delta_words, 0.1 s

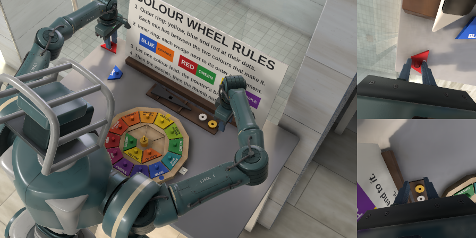R 210 1335 872, 0 100 0, -57 0 -82, 38. L -211 1380 1266, 0 100 1, -57 1 -82, 26. Base. Camera 1401, 3 83 55, 100 -4 0

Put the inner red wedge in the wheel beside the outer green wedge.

R down 1 away 1 tipaway 0 L right 1 down 5 near 1 close 19 B500500500
